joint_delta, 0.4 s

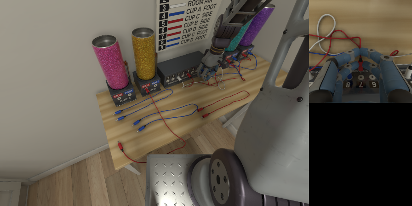R joints 10 29 112 0 39 -126, 800 -90 47, 0 0 -100, -44 90 0, 0, tips 18 -7 144, 18 4 143, -18 11 145, -18 -11 145. Torso joints 353. Base. Head 0 55. Camera 304 190 493, 58 0 -82, 0 -100 0

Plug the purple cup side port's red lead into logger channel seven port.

R499500498511493488500t500514493i500480489m500474486r500526486
